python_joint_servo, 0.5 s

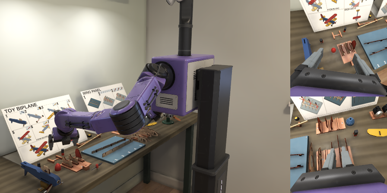R joints 160 139 -24 133 -25 77 26, 408 -212 77, 64 -1 -77, -1 -100 0, 21. L joints 123 117 39 118 72 48 -40, 433 419 147, 57 -31 -76, -48 -88 0, 94. Torso joints 827. Base. Camera -497 1136 628, 55 -81 -22, -83 -56 1
right.servo_j([2.789, 2.428, -0.415, 2.321, -0.442, 1.347, 0.458])
right.gripper.move(0.021)
left.servo_j([2.151, 2.034, 0.676, 2.060, 1.261, 0.846, -0.702])
left.gripper.move(0.094)
torso.move(0.827)
base.move(0.000, 0.000, 0.000)

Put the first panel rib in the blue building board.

right.servo_j([2.790, 2.426, -0.424, 2.305, -0.439, 1.326, 0.472])
